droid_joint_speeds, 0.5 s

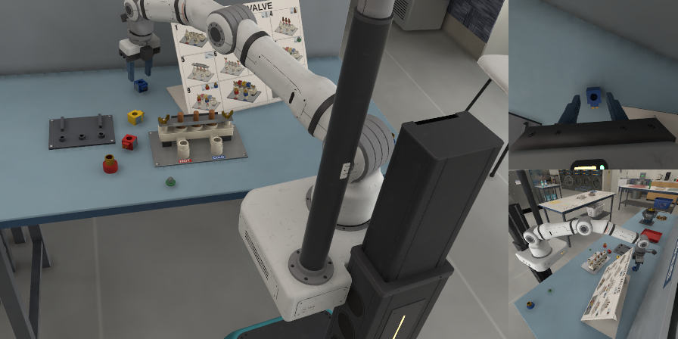R joints -22 70 39 0 65 2, 780 291 54, 10 4 -99, 34 -94 -1, 48. Torso joints 526. Base. Camera -607 564 893, 68 -34 -65, -38 -92 9

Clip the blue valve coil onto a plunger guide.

[0.00, 0.00, 0.09, 0.00, -0.09, 0.00, 0.56, 0.000, 0.000, 0.000, 0.000]
